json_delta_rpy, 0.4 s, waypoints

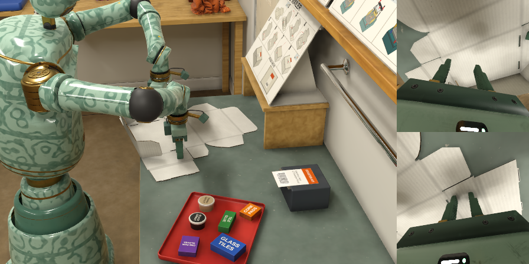R 471 -145 15, 0 2 -100, -3 -100 -2, 27. L 439 54 74, 1 -1 -100, -37 -93 0, 54. Base. Camera 337 -1616 933, 12 86 -50, 99 -15 -3

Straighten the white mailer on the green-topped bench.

{"right": {"position": {"x": 0.2, "y": -0.8, "z": -2.4}, "rotation": {"roll": 0.0, "pitch": 0.0, "yaw": 0.1}, "grip": 0.25}, "left": {"position": {"x": -81.6, "y": -13.0, "z": 28.5}, "rotation": {"roll": 0.4, "pitch": 0.2, "yaw": -34.7}, "grip": 0.45}}
